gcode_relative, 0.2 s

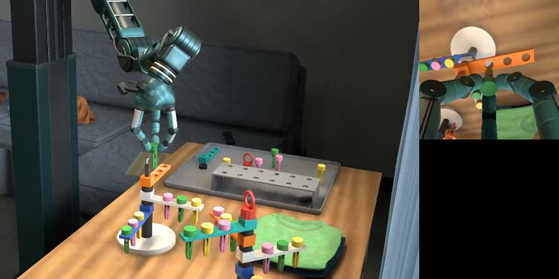R 441 -402 234, 0 1 -100, 62 78 1, 18, tips 0 -18 152, 15 9 152, -14 8 152. Base. Camera 965 -1640 702, -28 90 -32, 95 31 5

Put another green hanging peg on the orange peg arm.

G91 G1 X-0.2 Y-0.5 Z-1.0 A0.0 B0.0 C0.0 S3.4
